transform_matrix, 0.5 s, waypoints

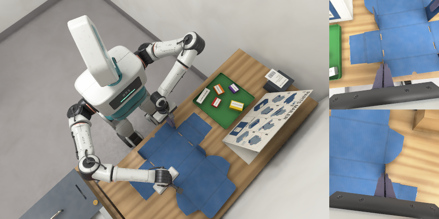R 599 -165 53, 12 0 -99, 0 -100 0, 2. L 382 79 64, 30 0 -95, 0 -100 0, 2. Base. Camera 655 -132 1212, -30 20 -93, 72 69 -8
right matrix: 0.992 0.001 0.124 0.599 0.002 -1.000 -0.001 -0.165 0.124 0.002 -0.992 0.053; gripper: 0.002
left matrix: 0.953 -0.001 0.302 0.382 -0.002 -1.000 0.003 0.079 0.302 -0.003 -0.953 0.064; gripper: 0.002
base: 0.000 0.000 0.000

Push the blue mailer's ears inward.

right matrix: 0.832 0.004 0.555 0.573 0.004 -1.000 0.001 -0.167 0.555 0.001 -0.832 0.060; gripper: 0.000
left matrix: 0.970 0.005 -0.245 0.418 0.007 -1.000 0.005 0.081 -0.245 -0.006 -0.970 0.067; gripper: 0.000
